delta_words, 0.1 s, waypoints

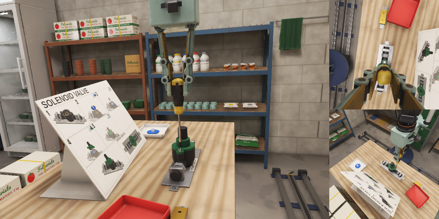R 33 98 674, 0 100 0, -97 0 26, 31. Camera 362, -1 23 97, 100 6 0

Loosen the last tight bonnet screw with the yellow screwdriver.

R right 1 near 1 cw 46 close 9
